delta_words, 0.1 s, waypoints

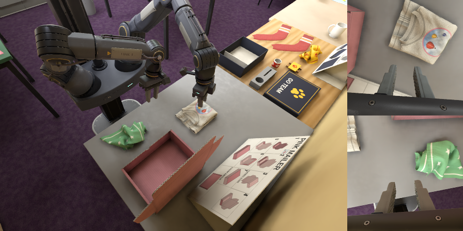R -89 659 532, -12 97 -20, -71 -22 -66, 32. L 137 638 495, 8 99 -7, 50 2 87, 29. Base. Camera 832, 1 83 55, 100 -2 0

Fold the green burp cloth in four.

R left 14 down 25 near 1 tipnear 4 tipleft 6 L left 9 up 5 away 3 ccw 13 tipleft 1 open 3 B500501500
